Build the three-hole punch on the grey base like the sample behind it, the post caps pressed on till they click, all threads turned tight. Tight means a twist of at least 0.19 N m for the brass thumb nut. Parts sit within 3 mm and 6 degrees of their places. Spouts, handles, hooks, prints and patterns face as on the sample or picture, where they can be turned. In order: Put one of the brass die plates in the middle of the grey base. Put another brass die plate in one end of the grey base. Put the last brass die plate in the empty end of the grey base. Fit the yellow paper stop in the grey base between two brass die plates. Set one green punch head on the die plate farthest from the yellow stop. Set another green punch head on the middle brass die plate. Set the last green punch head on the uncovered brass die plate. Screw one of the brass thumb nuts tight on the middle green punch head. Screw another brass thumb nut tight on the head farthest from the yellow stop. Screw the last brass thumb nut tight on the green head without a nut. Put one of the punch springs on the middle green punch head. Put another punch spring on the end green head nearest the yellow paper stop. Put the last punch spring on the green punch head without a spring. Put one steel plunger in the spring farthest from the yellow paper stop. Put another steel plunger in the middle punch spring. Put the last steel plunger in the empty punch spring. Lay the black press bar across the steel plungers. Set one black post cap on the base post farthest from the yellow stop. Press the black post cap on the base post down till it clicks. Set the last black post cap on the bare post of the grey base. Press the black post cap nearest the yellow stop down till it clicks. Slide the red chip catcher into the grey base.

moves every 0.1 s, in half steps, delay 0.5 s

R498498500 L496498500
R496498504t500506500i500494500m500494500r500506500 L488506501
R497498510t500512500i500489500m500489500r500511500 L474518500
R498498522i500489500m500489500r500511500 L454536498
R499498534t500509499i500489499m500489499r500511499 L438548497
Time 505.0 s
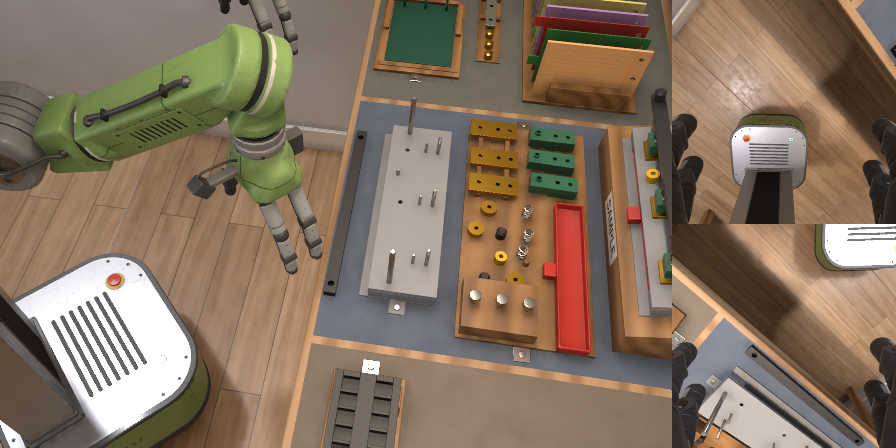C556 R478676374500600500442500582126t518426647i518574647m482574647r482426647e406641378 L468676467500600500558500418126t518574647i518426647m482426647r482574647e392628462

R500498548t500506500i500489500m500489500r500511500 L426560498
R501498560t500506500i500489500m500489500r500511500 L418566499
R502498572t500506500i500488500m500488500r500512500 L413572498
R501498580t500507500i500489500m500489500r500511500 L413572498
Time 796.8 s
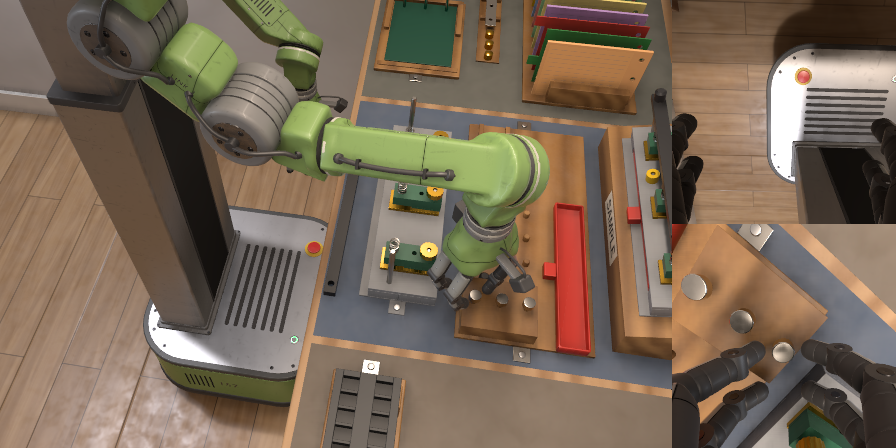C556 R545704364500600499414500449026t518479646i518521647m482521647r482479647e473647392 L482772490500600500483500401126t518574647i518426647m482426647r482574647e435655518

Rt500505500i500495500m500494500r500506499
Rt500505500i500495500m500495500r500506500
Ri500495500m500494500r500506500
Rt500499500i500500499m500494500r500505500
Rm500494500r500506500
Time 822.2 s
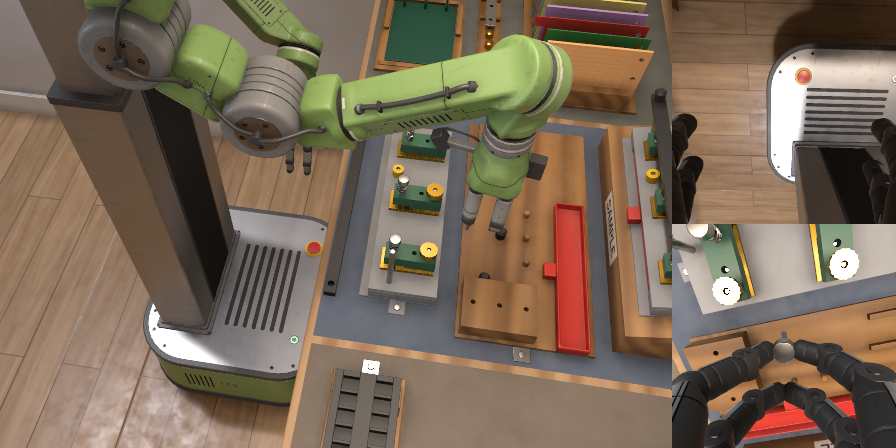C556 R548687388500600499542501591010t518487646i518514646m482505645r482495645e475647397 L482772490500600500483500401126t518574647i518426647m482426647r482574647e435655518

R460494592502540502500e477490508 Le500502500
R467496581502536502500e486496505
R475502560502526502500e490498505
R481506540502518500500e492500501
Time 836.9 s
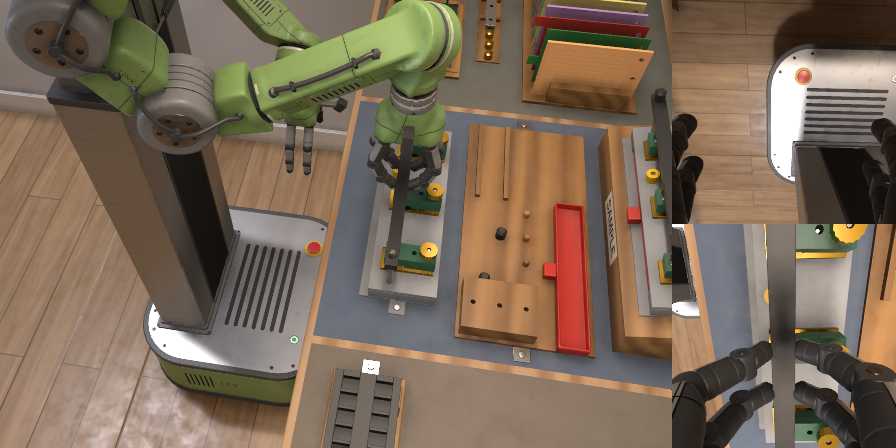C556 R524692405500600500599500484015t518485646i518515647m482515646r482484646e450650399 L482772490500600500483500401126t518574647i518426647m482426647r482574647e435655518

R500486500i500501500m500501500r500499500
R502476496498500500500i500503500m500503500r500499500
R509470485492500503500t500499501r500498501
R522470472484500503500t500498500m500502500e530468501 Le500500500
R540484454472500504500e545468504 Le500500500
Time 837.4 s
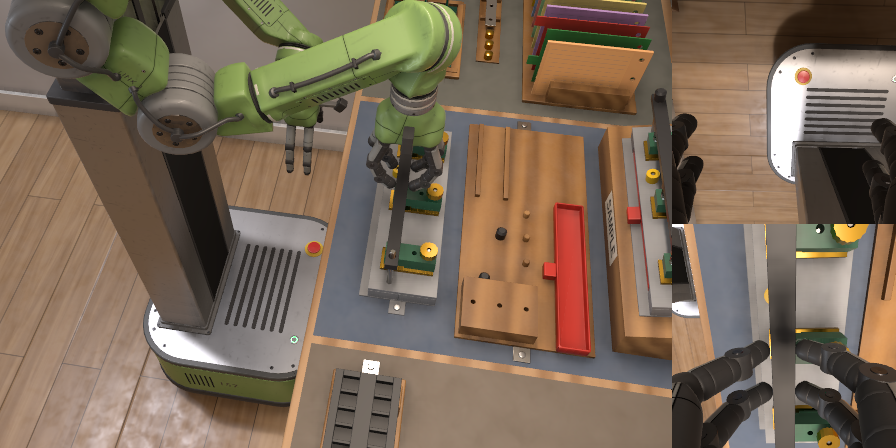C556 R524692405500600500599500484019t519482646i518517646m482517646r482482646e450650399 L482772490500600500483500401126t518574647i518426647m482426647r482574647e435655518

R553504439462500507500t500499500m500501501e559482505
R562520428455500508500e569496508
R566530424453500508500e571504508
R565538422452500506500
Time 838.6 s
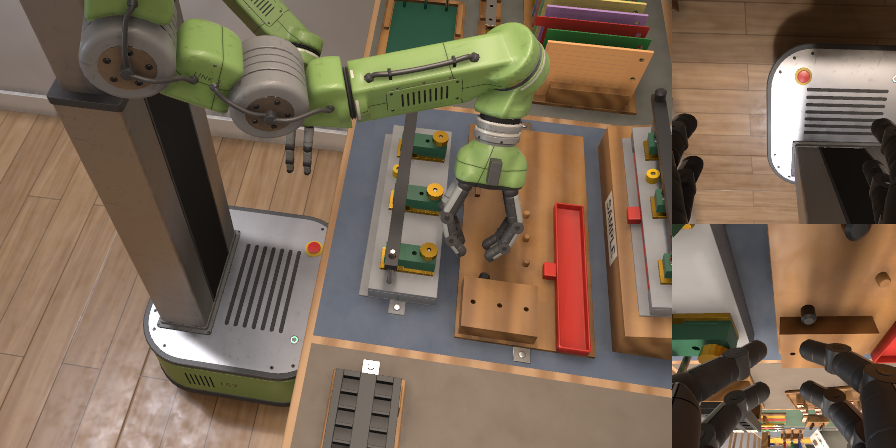C556 R550698373488579440598502483024t519480647i518520646m482520647r482480647e481646402 L482772490500600500483500401126t518574647i518426647m482426647r482574647e435656518

hold
hold
R500502500
R500512500
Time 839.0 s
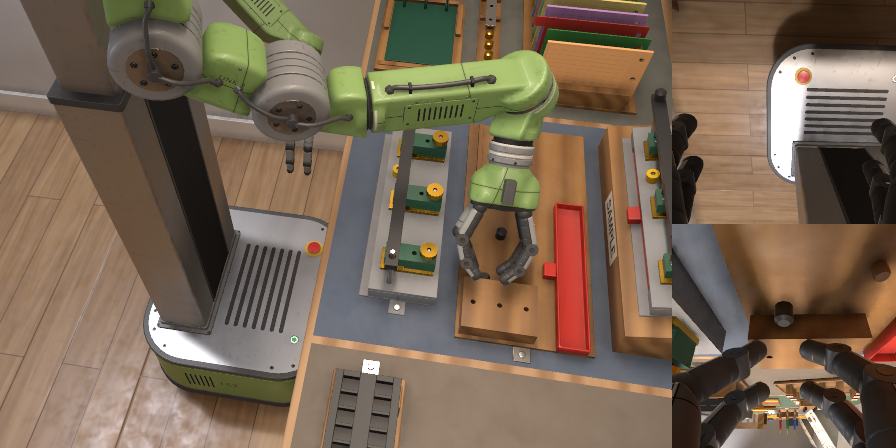C556 R553702369488574434599501483024t519480647i518520646m482520647r482480647e484648402 L482772490500600500483500401126t518574647i518426647m482426647r482574647e435656518

R500522502502500498500
R500524502
R498520500
R498518500
R498514500
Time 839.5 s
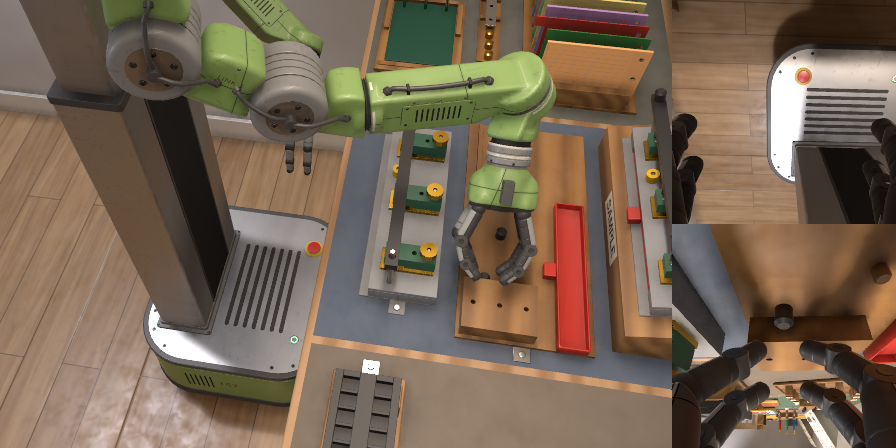C556 R553703369488574434599500483024t519480647i518520646m482520647r482480647e484649402 L482772490500600500483500401126t518574647i518426647m482426647r482574647e435656518

R498510500
hold
hold
Rt500503500i500498501m500497500r500503500
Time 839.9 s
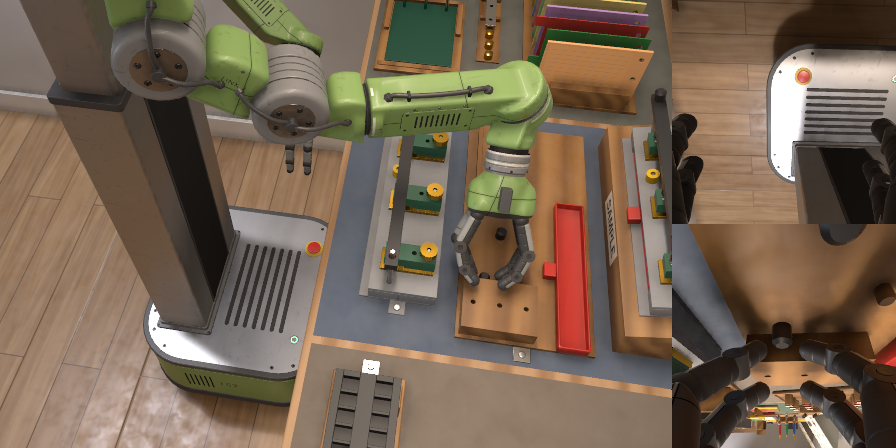C556 R553708369489574434599500483024t519480647i518520646m482520647r482480647e484650402 L482772490500600500483500401126t518574647i518426647m482426647r482574647e435656518

Rt500505500i500496501m500495500r500505500
hold
Rt500505500i500494500m500494500r500505500
Rt500505500i500494500m500494500r500505500
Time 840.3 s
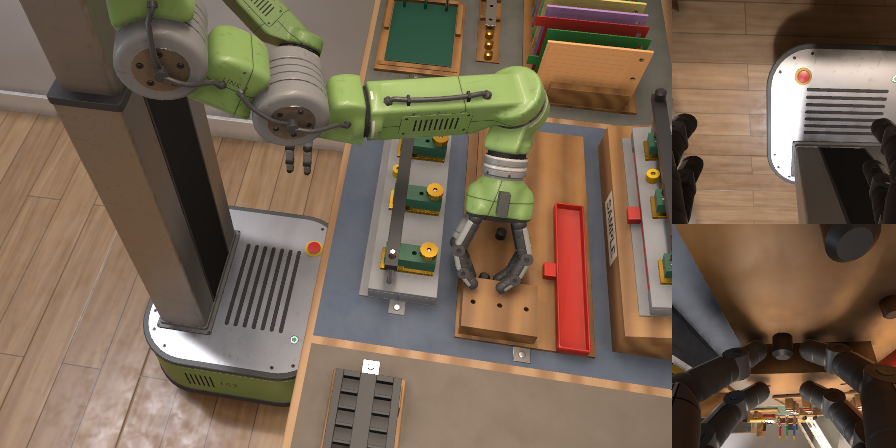C556 R553709369489574434599499483024t519480647i518520646m482520647r482480646e484650402 L482772490500600500483500401126t518574647i518426647m482426647r482574647e435656518

R498502498t500505500i500494500m500494500r500505500
Rt500499500i500499499m500494500r500505500
Rm500494500r500505500
Rt500499499m500494500r500505500
Rm500494500r500505500
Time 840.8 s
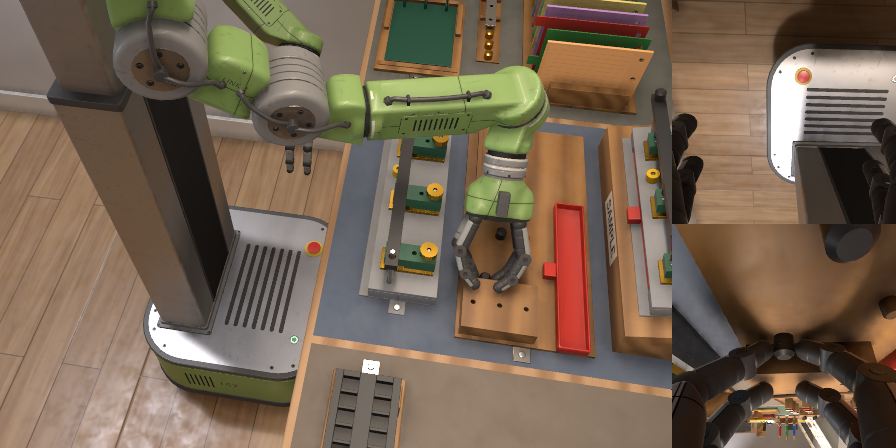C556 R553709370489574434599499483014t519486647i518516647m482516647r482484647e484650402 L482772490500600500483500401126t518574647i518426647m482426647r482574647e435656518

Rr500506500
Rt500507497i500490496m500491495r500508496
Rt500514494i500480491m500482490r500517490
Rt500519492i500473487m500475485r500523485
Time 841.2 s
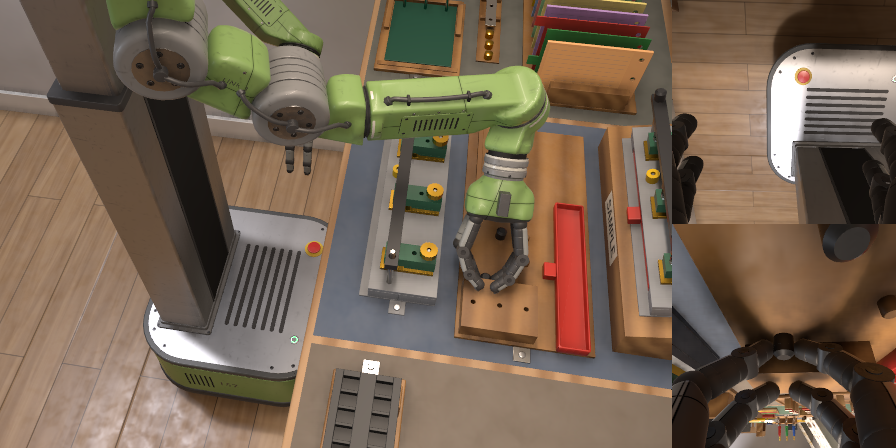C556 R553709369489574434599499483014t519485647i518515647m482510647r482490647e484650402 L482772490500600500483500401126t518574647i518426647m482426647r482574647e435656518

R498498500t500515494i500479490m500479488r500519489
R498486500t500513495i500482492m500482491r500516492
R496468500t500512495i500483493m500483491r500515492
R486442499t500507497i500489496m500490495r500508496
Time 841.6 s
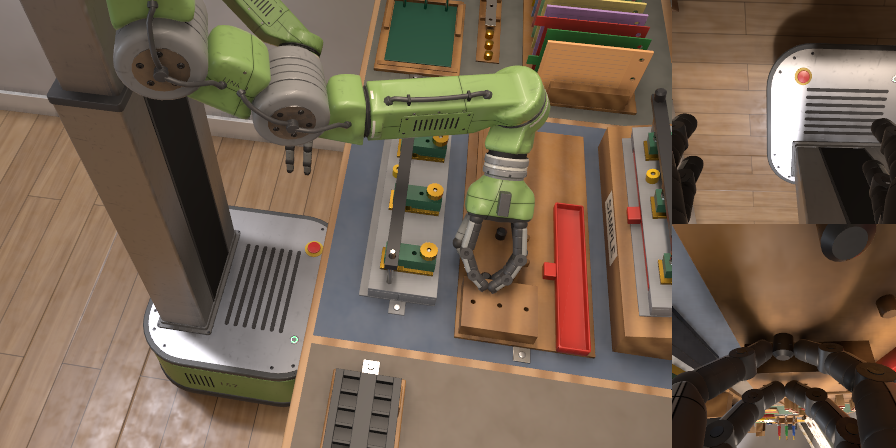C556 R553709369489574434599499483012t519486646i518514646m482506647r482494646e484651402 L482772490500600500483500401126t518574647i518426647m482426647r482574647e435656518

R470424497
R447418495t500510496i500486494m500487493r500511494
R425422494t500512495i500484493m500485492r500515493
R411430494t500514494i500481491m500482490r500517491
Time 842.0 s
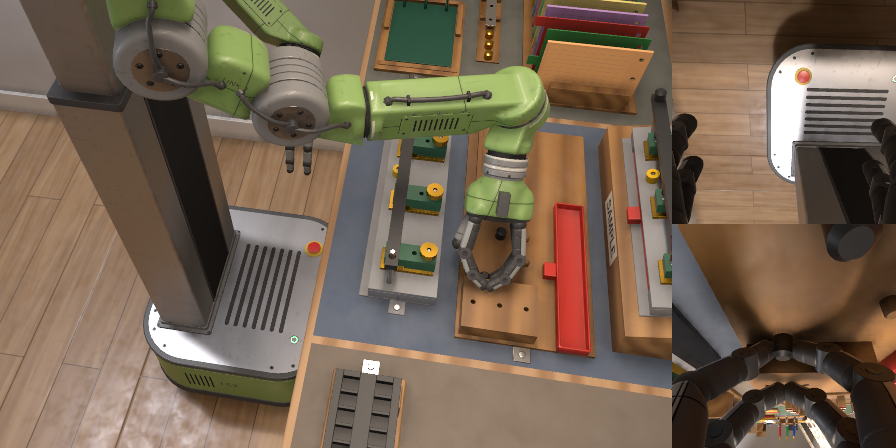C556 R553708370489575434599500483010t519487646i518513646m482505646r482495645e484650402 L482772490500600500483500401126t518574647i518426647m482426647r482574647e435656518

R403442492t500515493i500479490m500480489r500519489
R403456492t500517492i500476488m500478487r500521488
R411468492498502504500i500475488m500477487r500522488
R429482492r500522488
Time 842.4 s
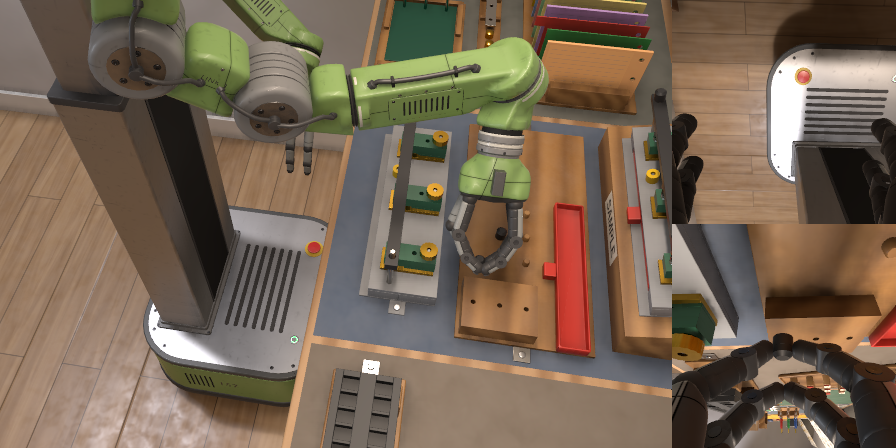C556 R545693369490575435599499484011t519486646i518513646m482505646r482494645e473647401 L482772490500600500483500401126t518574647i518426647m482426647r482574647e435656518

R451496494
R476506498
R492510499t500515493i500479490m500481489r500519490
Rt500509496i500487495m500488494r500511495
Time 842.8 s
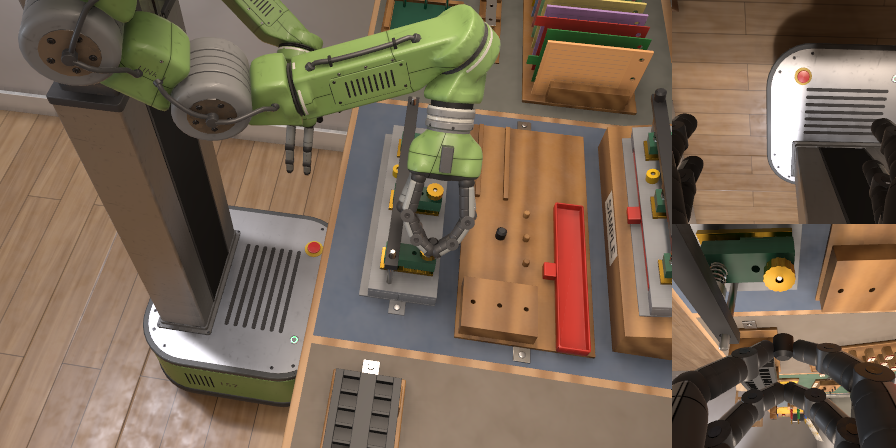C556 R526681368490575435599499484010t519487646i518513646m482505645r482495645e455643399 L482772490500600500483500401126t518574647i518426647m482426647r482574647e435656518

Rt500507497i500490496m500491496r500509496
R500502500
Ri500489496
Rm500490495
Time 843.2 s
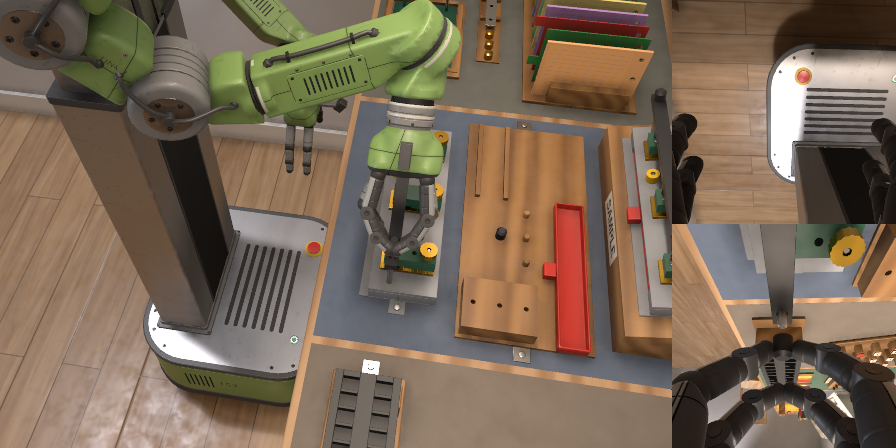C556 R517681367489575434599500483010t519487646i518513646m482505645r482495645e449643398 L482772490500600500483500401126t518574647i518426647m482426647r482574647e435656518

R500500502
R502502502
R502506502
R500510500e498500500
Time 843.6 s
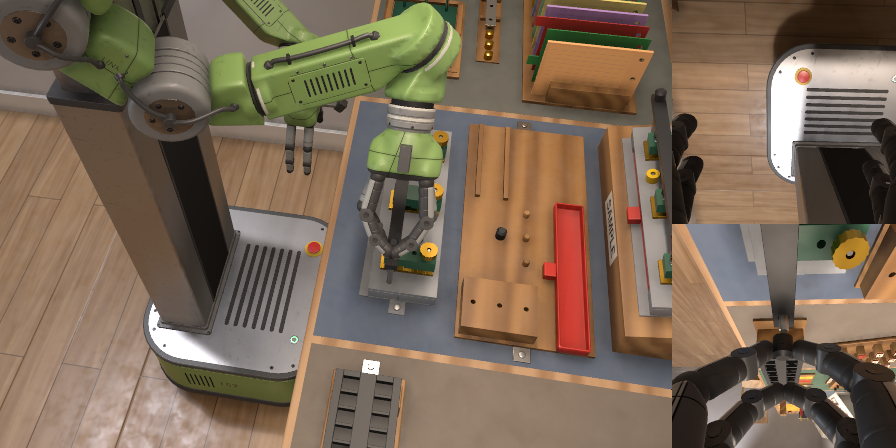C556 R517682367488574434599501483011t519486646i518513646m482505646r482494645e449643398 L482772490500600500483500401126t518574647i518426647m482426647r482574647e435656518

R500510500e498498500
R500510500
R500510500
R500510500
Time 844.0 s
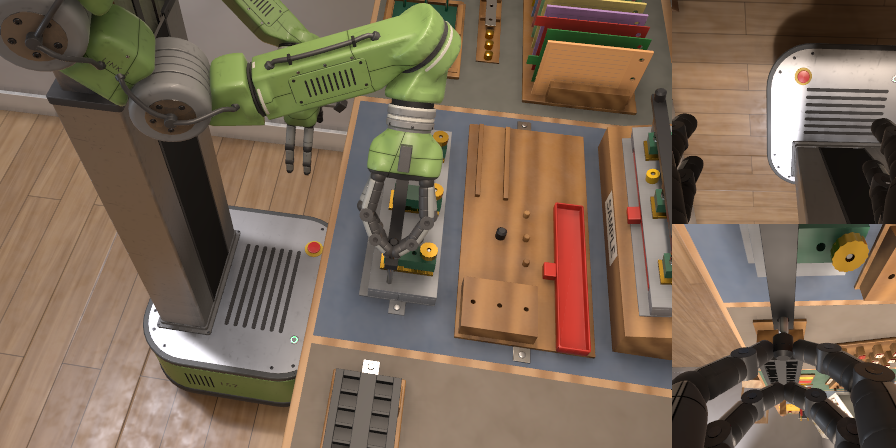C556 R518682367488574434599500483011t519486646i518513646m482505646r482494645e449643398 L482772490500600500483500401126t518574647i518426647m482426647r482574647e435656518

hold
Rt500510497i500486494m500487494r500512495
Rt500512496i500483493m500485492r500514493
Rt500513494i500481491m500482490r500517491
